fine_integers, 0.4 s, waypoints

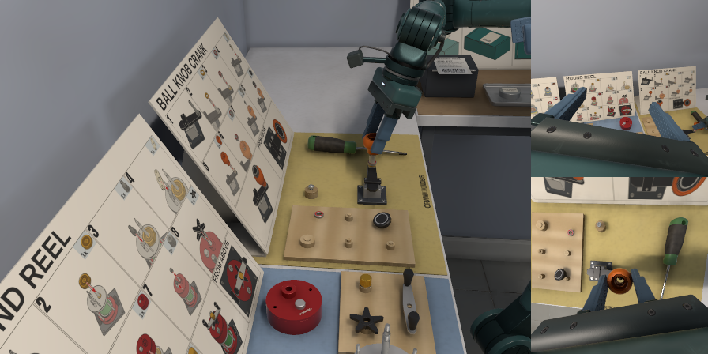R 439 -259 86, 32 -2 -95, -9 -100 -1, 41. L 498 167 409, 85 -47 -24, -52 -82 -24, 110. Camera 799 538 546, -16 -84 -52, -97 22 -5
43892,-25917,8643,30913,-1345,5151,4092,49770,16667,40923,21911,-8684,18254,11000

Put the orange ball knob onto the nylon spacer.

43964,-25942,7682,30908,-1342,5180,3609,49772,16665,40919,21908,-8685,18253,11000
